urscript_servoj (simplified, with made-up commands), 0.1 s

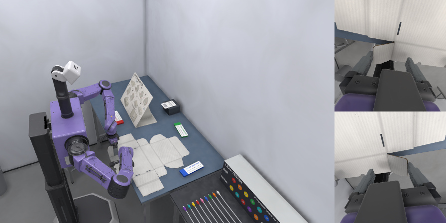R joints 87 64 65 136 -87 -83 93, 322 -186 859, -1 4 -100, 11 -99 -4, 94. L joints 85 36 67 132 -87 -86 131, 290 69 858, 0 -4 -100, 12 -99 4, 94. Torso joints 785. Base. Camera 113 -1267 2222, 31 73 -61, 93 -36 4
right: servoj([1.5164, 1.1101, 1.1331, 2.3744, -1.5147, -1.4469, 1.6278])
right: rq_move(0)
left: servoj([1.4804, 0.6361, 1.1755, 2.3120, -1.5120, -1.4933, 2.2942])
left: rq_move(0)
set_torso([0.785])
set_base([0.000, 0.000, 0.0000])

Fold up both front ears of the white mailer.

right: servoj([1.5029, 1.1682, 1.1396, 2.3737, -1.5198, -1.3878, 1.5414])
left: servoj([1.4593, 0.7038, 1.1775, 2.3411, -1.5715, -1.4436, 2.2450])
set_base([0.000, 0.000, -0.0001])
